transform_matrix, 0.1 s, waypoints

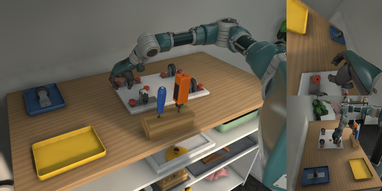R 594 -258 102, 5 -20 -98, 96 28 0, 37, tips 15 21 125, 24 73 126, 7 73 125, -10 40 66, -21 39 59. Base. Camera 232 443 557, 30 -79 -54, -93 -37 3
matrix: -0.272 0.961 0.054 0.594 0.939 0.278 -0.203 -0.258 -0.210 -0.005 -0.978 0.102; gripper: 0.037; thumb: 0.015 0.021 0.125; index: 0.024 0.073 0.126; middle: 0.007 0.073 0.125; ring: -0.010 0.040 0.066; little: -0.021 0.039 0.059
base: 0.000 0.000 0.000

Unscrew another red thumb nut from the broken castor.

matrix: -0.208 0.977 0.039 0.579 0.956 0.211 -0.206 -0.259 -0.209 -0.006 -0.978 0.108; gripper: 0.036; index: 0.024 0.073 0.125
base: 0.000 0.000 -0.001
